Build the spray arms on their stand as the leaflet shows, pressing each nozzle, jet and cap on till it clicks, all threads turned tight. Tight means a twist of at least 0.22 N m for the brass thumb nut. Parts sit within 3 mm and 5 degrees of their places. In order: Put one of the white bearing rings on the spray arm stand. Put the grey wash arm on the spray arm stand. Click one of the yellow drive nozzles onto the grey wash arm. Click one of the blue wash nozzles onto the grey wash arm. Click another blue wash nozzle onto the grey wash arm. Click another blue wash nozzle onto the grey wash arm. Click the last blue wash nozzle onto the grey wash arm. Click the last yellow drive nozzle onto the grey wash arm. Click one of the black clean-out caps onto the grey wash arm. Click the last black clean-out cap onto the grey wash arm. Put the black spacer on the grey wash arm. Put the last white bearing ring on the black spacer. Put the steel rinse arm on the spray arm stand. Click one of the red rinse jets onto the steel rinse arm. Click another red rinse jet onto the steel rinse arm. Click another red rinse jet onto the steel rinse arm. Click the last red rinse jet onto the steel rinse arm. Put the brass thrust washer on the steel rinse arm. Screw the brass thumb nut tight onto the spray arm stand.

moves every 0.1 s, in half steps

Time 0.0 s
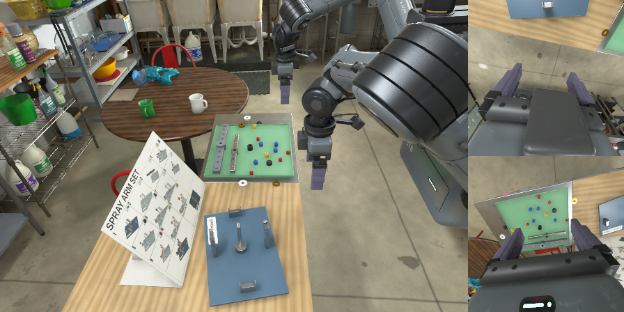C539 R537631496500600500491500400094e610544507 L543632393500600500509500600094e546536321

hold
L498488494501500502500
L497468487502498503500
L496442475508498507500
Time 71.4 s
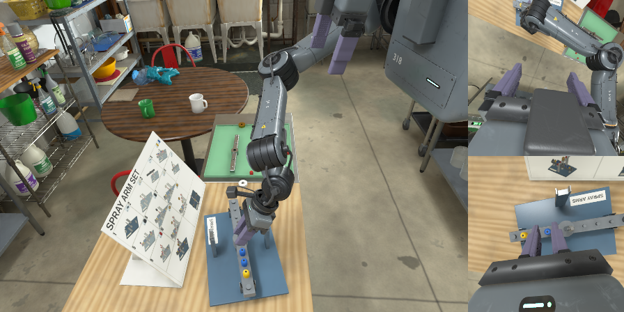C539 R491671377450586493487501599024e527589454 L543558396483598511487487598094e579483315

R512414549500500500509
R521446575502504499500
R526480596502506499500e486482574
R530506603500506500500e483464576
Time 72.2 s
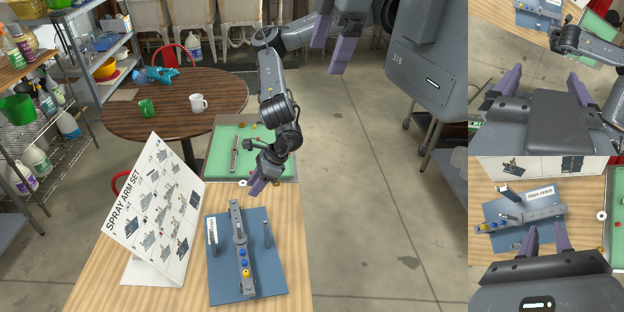C539 R503666417450586496494501600033e523581487 L543558396483598511487487598094e579483315

R529524602500506500500
R529524602500504500500e541504602
R531526602500504500500
R530526603500504500500
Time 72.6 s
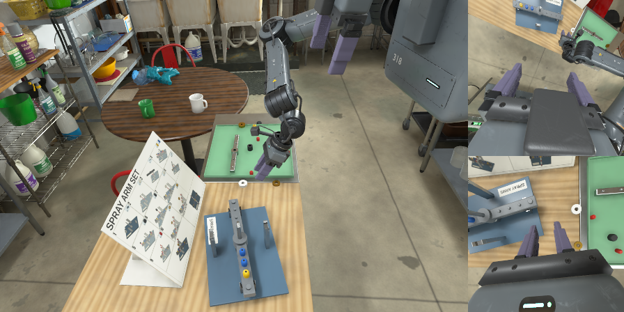C539 R509672440450586498497501600033e532582509 L543558396483598511487487598094e579483315

R529522602500504500500
R530522603500506500500
R531524602500506500500
R530524601500504500500
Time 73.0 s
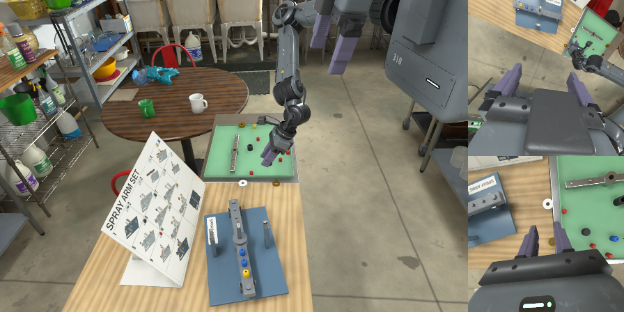C539 R516677463450587501502500600033e545575530 L543558396483598511487487598094e579483315

R529524599499504498500e583476575
R527522600498504501500e601488571
R530522603498504501500e599488559
R528522605500504500500e586484545
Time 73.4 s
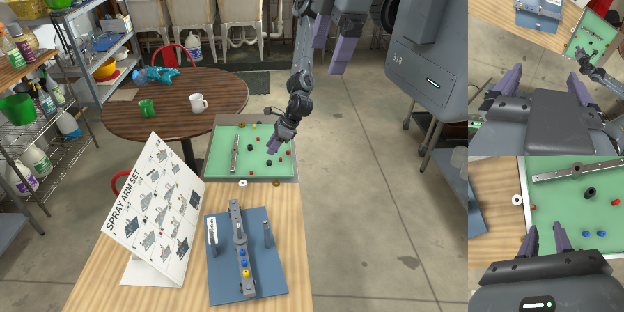C539 R523682486450587502505500600033e565571545 L543558396483598511487487598094e579483315

R526524602500504500500e573480535
R529524599501506502500
R528526592
R518534562500502500500
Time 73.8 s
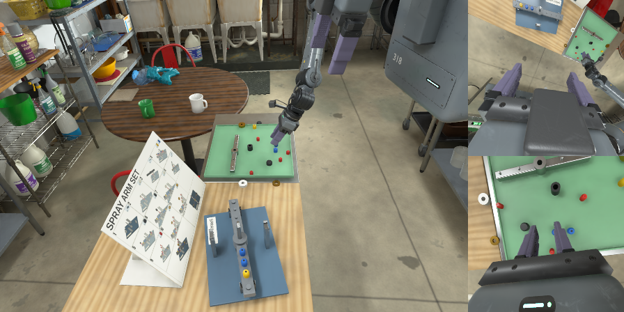C539 R529688506450587504508500600033e578567551 L543558396483598511487487598094e579483315

R507540532
R502528509
hold
hold
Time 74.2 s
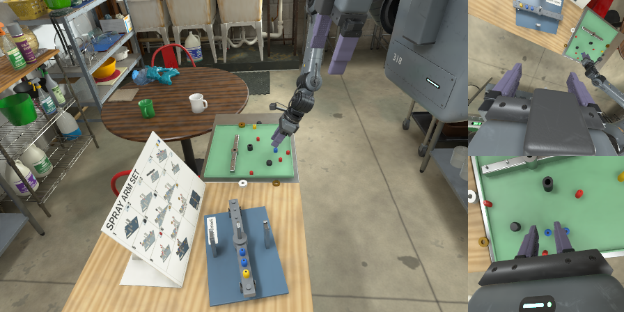C539 R529692509450587504508500600033e577569550 L543558396483598511487487598094e579483315

hold
R500518500
R500536500
R502542499
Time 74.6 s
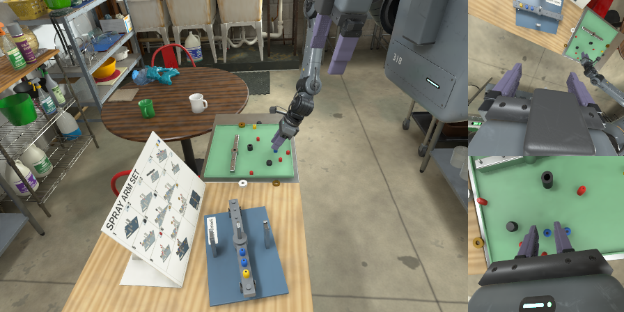C539 R529697509450587504508500600033e575571549 L543558396483598511487487598094e579483315

R500536500
R501526502
R498514501
hold
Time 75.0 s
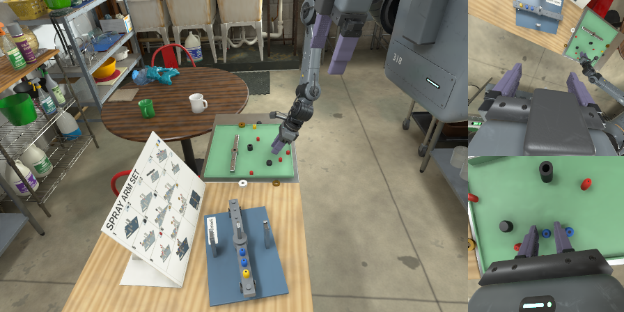C539 R529702509450587504508500600033e572576547 L543558396483598511487487598094e579483315

R500500500
R500500500500500500467
R500500500
hold
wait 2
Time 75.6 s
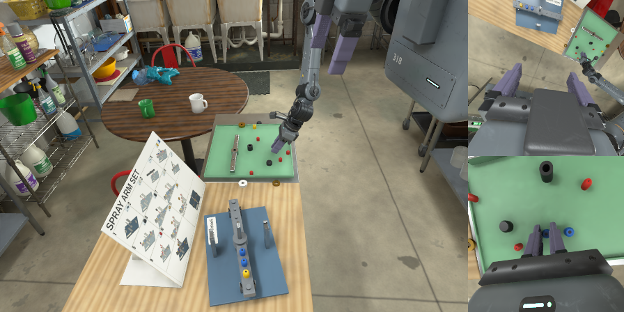C539 R529702509450587504508500600018e572576547 L543558396483598511487487598094e579483315

hold
hold
hold
R499478496
R495458486
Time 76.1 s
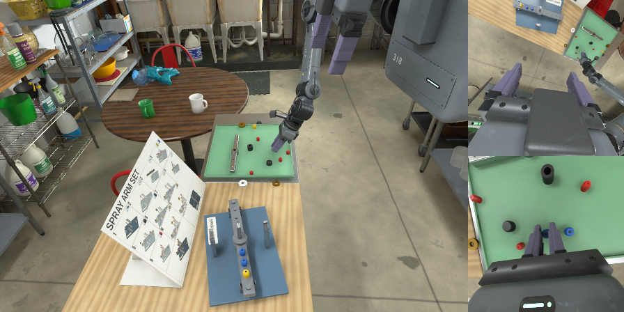C539 R529699508450587504508500600016e573574548 L543558396483598511487487598094e579483315

R483458462500496500500
R474468434500492500500
R467478412500488500500
R464486404500488500500
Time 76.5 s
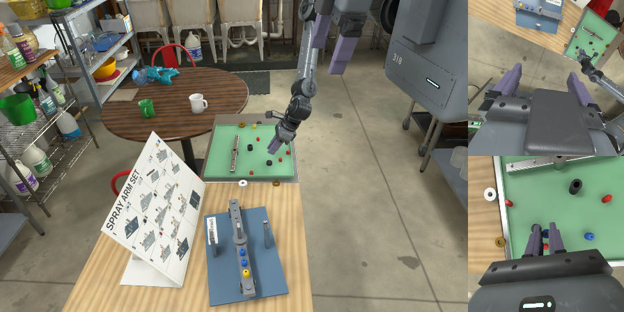C539 R523693493450587501502500600016e570574547 L543558396483598511487487598094e579483315

R461488401500488500500
R461488401500488500500
R461488401499486498500e442524459
R461486401499486498500e442522454
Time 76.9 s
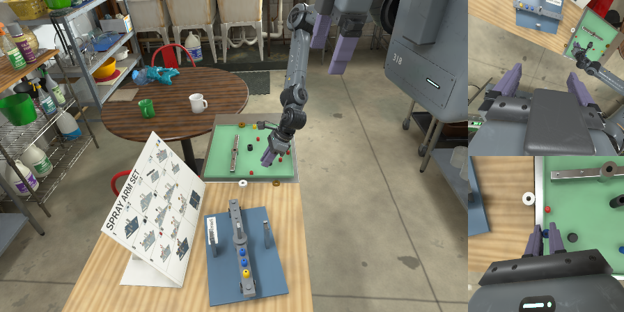C539 R514690471450587496492500600016e559580539 L543558396483598511487487598094e579483315

R462486403500488500500e444524450
R465488403500488500500
R463488400500488500500
R461488401500488500500
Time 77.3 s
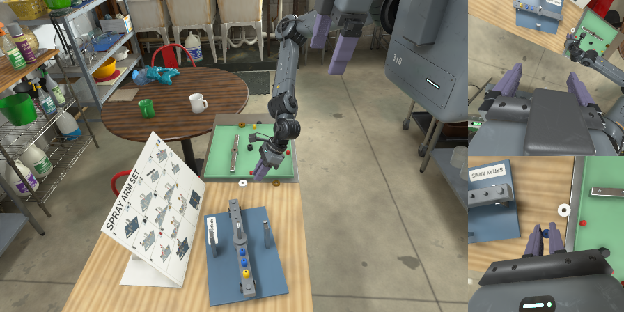C539 R506687449451587491483500598016e547586527 L543558396483598511487487598094e579483315

R463488400500488500500
R464488401500488500500
R464486401500488500500
R461486401500486500500
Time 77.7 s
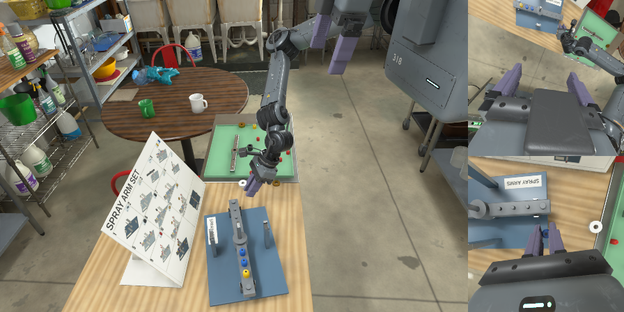C539 R499685430452587487475500597016e538591511 L543558396483598511487487598094e579483315

R461488401500486500500e461508421
R464488401500488500500e465504419
R466488407500488500500
R471494417499488498500
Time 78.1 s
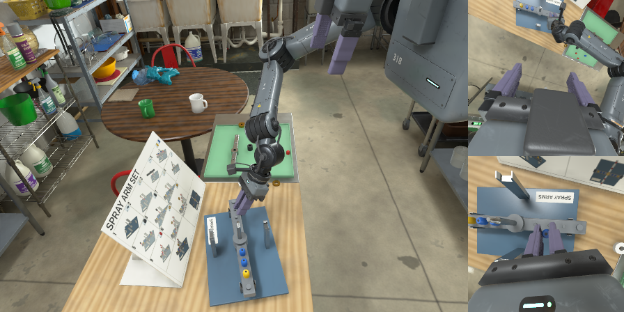C539 R491682409453587483465500594016e530593493 L543558396483598511487487598094e579483315

R479512443500492500500
R488526469
R496522488
hold
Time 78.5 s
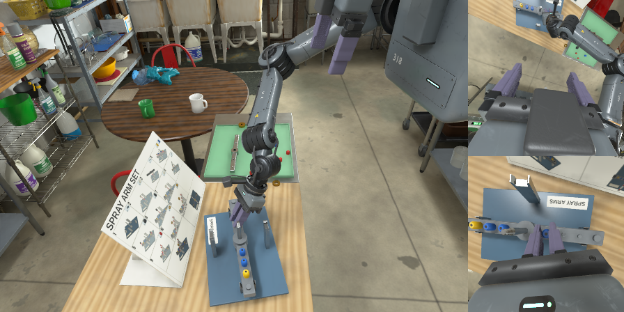C539 R488686400454587481462500592016e529595484 L543558396483598511487487598094e579483315

hold
hold
R501504502
R501508502
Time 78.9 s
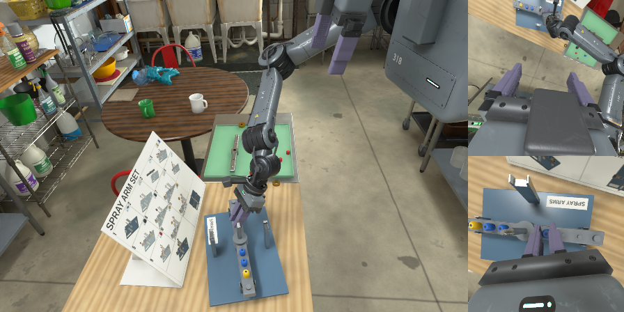C539 R488686400454587481462500592016e529595485 L543558396483598511487487598094e579483315

R501512502
R501512502
R501512502
R501514502
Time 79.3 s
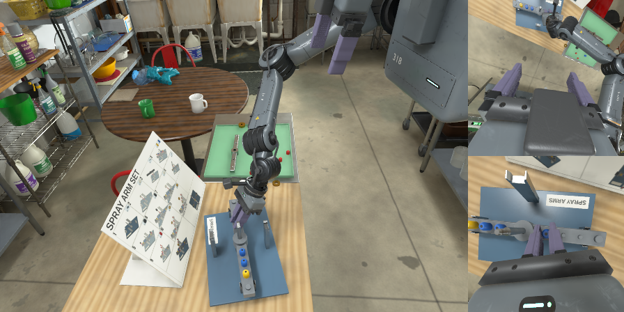C539 R488688400454587481462500592016e529595484 L543558396483598511487487598094e579483315

hold
hold
hold
R504516505
R505522506
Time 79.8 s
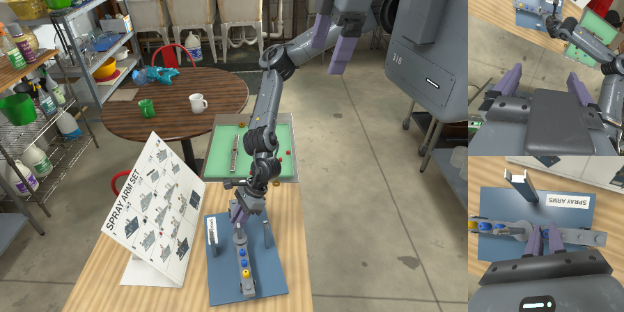C539 R488689400454586481462500592016e530596484 L543558396483598511487487598094e579483315

R508528507
R509530508
R510530510
R509528508
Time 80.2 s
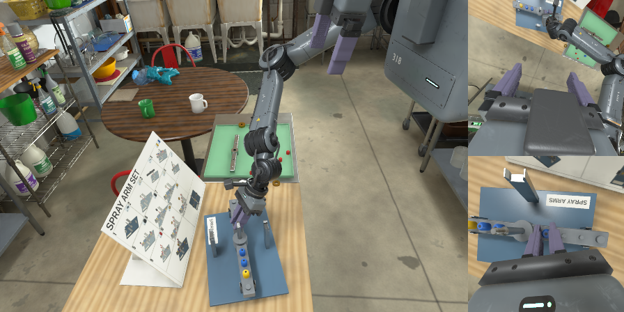C539 R488689400453586480462501592016e530596485 L543558396483598511487487598094e578483315

R505516506
R502504503
R501502502
hold
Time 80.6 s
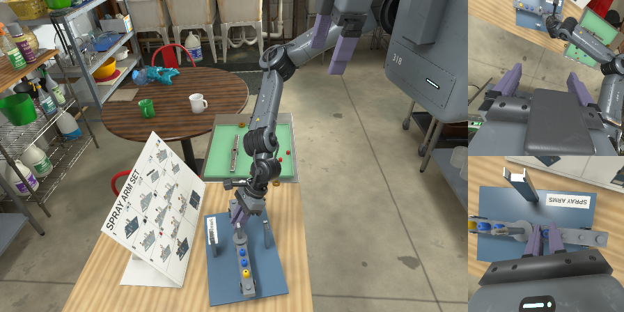C539 R488689400454586481462500592016e530596484 L543558396483598511487487598094e579483315

hold
hold
R501502502500500500510
R501502502500500500507
hold
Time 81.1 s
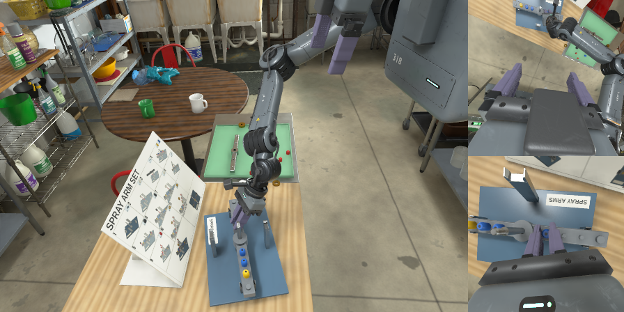C539 R488689400453586480462501592016e530596484 L543558396483598511487487598094e579483315

hold
hold
hold
hold
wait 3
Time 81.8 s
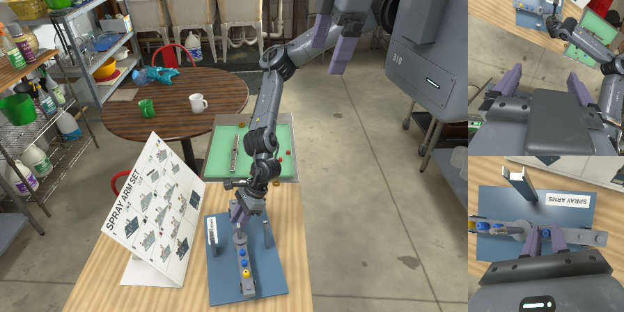C539 R488689400454586481462500592023e530596484 L543558396483598511487487598094e579483315

R500476503
R503454510500500500510
R511446537
R524454560502502499500
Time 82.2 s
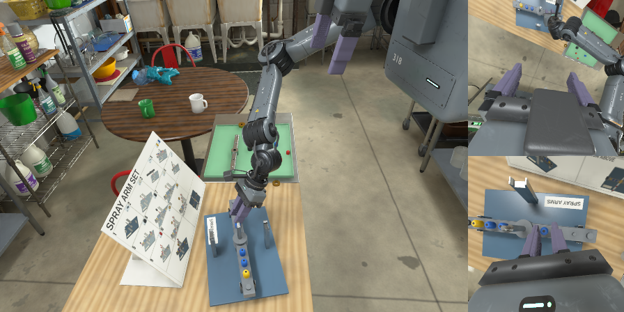C539 R489683402454586480462500592023e529593490 L543558396483598511487487598094e579483315

R528474575502512499500
R526496576500522500500
R531508585500522500500
R535510597500520500500
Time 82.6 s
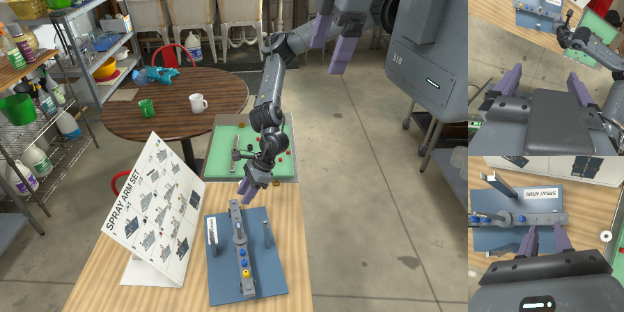C539 R495679421452587487474500596033e534591505 L543558396483598511487487598094e579483315

R535510604500518500500
R537510603500518500500
R539510602500518500500
R537510603500520500500e544472570
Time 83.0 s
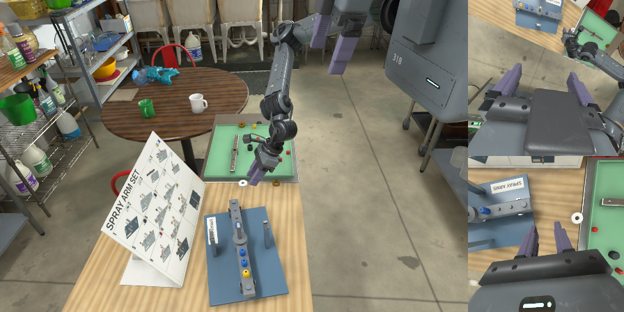C539 R502680441450586493486500599033e544588522 L543558396483598511487487598094e579483315

R537510603500518500500
R536510601500518500500
R537510603500518500500
R537510600500518500500
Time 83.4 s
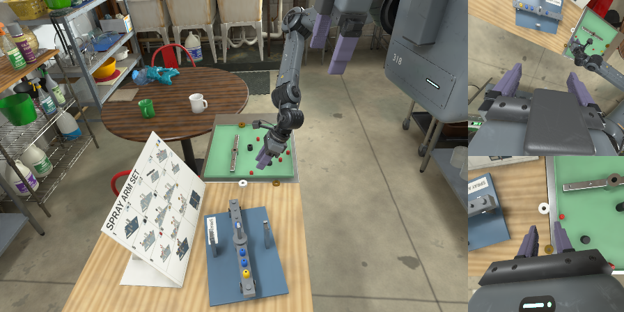C539 R512683467450586501502500600033e555581536 L543558396483598511487487598094e579483315

R539510602500518500500
R537510603500518500500
R537508603500518500500
R536508601500518500500
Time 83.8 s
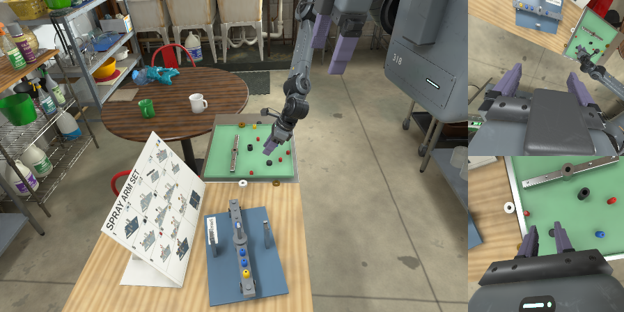C539 R520684489451587507516501599033e569574546 L543558396483598511487487598094e579483315

R539510602500518500500
R537510600500518500500
R535510594500518500500
R529512583501518502500
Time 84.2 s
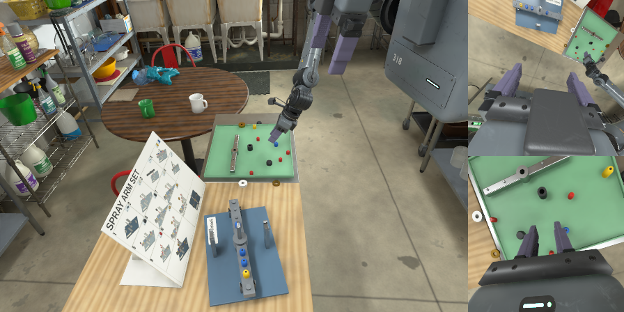C539 R528687511452587514529501596033e580567552 L543558396483598511487487598094e579483315

R521524557501512502500
R511534530500504500500
R503524510
R501508502
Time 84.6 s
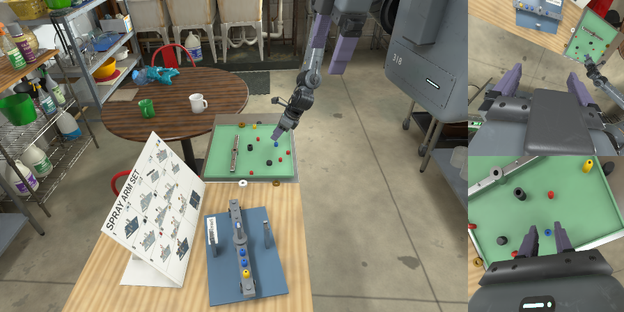C539 R531692520453586517534501594033e581568552 L543558396483598511487487598094e579483315

hold
hold
R500520500
R498538501e473522488
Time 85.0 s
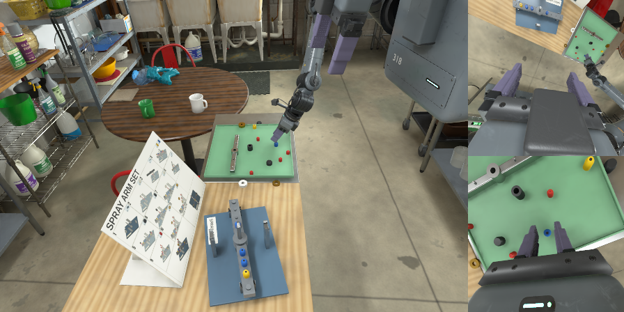C539 R531694520453586517534500594033e580569551 L543558396483598511487487598094e579483315

R499542498
R497534500
R503526500
R500514500
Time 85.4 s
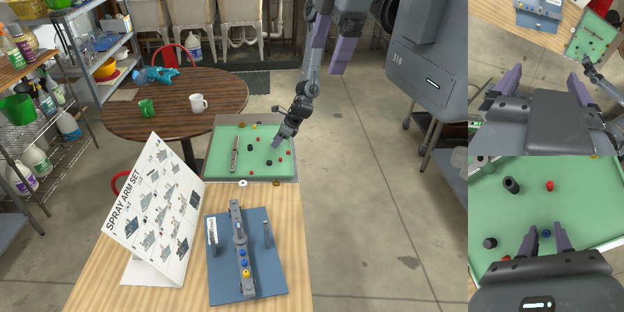C539 R531701520453586517534500594033e575574549 L543558396483598511487487598094e579483315

hold
hold
R503500500500500500467
hold
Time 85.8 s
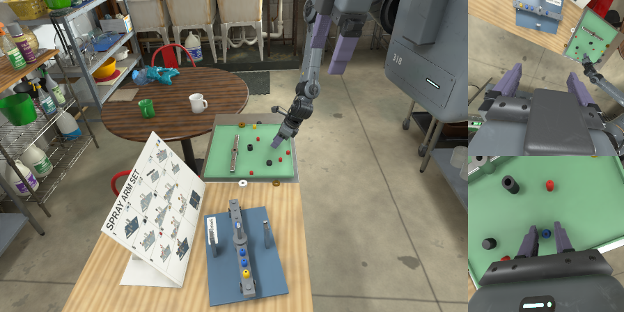C539 R531702520453586517534501594033e575575548 L543558396483598511487487598094e579483315

R500500500
hold
hold
hold
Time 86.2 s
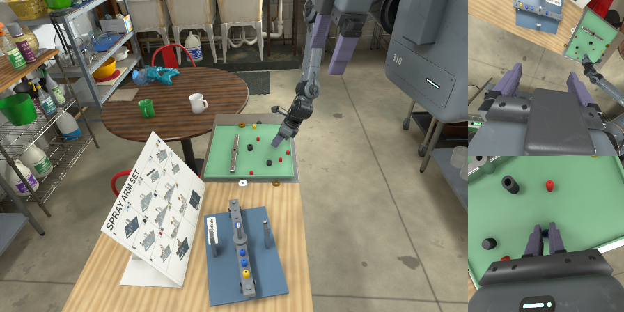C539 R531702520453586517534500594016e575575548 L543558396483598511487487598094e579483315

hold
hold
R498478494
R495458486
R483458462500496500500
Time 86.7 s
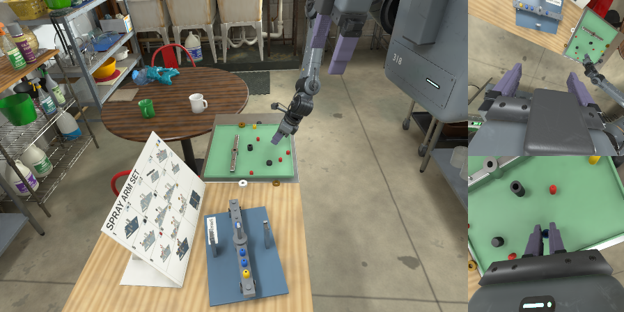C539 R530696518453586517534500594016e576572550 L543558396483598511487487598094e579483315

R473468432500490500500
R463480410500488500500
R459486402500488500500
R458488401500488500500
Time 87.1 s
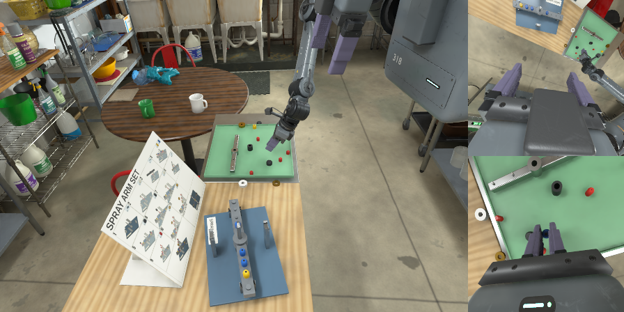C539 R522692498451586512525500597016e571575547 L543558396483598511487487598094e579483315

R460488399500488500500e446528466
R460488399500488500500e442528461
R458486401500488500500e444530457
R460488399500486500500
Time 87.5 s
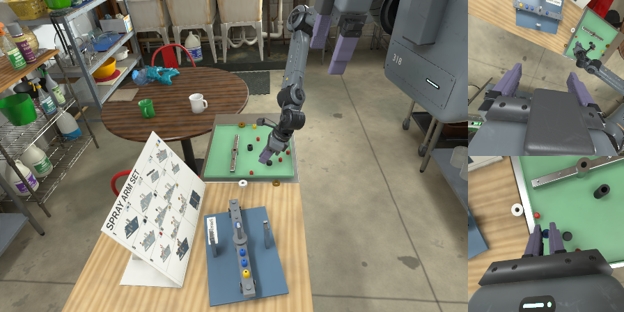C539 R514690478450586508517500598016e559581538 L543558396483598511487487598094e579483315

R460488399499486498500
R460488399499488498500
R460486399500488500500
R460488399500488500500
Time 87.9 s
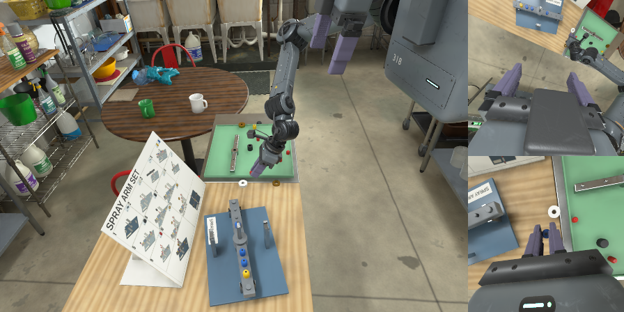C539 R505687456450586503507501600016e548589526 L543558396483598511487487598094e579483315

R461488401500488500500
R461488401500488500500
R460488399500488500500e459520421
R460486399500488500500e459514418
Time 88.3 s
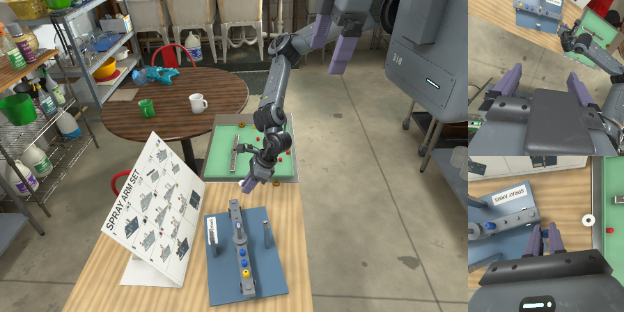C539 R497684434450587498498501600016e539595510 L543558396483598511487487598094e579483315

R458486401500488500500
R463490407500486500500
R466494415500486500500
R476510440
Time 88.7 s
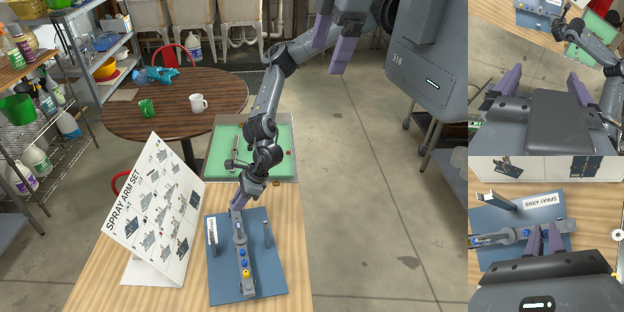C539 R487682412450587493487501599016e532597492 L543558396483598511487487598094e579483315

R486526465
R496524488
hold
hold
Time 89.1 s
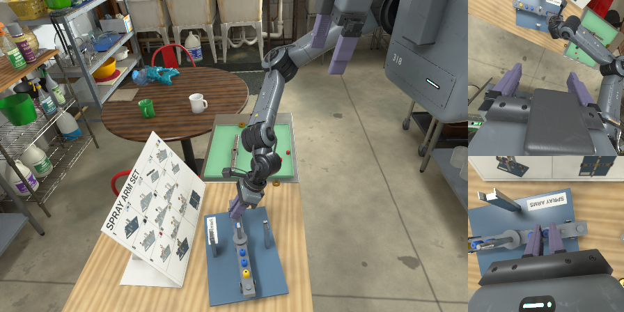C539 R486686409450587493487501599016e532598487 L543558396483598511487487598094e579483315

hold
R502504499
R503506500
R503510500
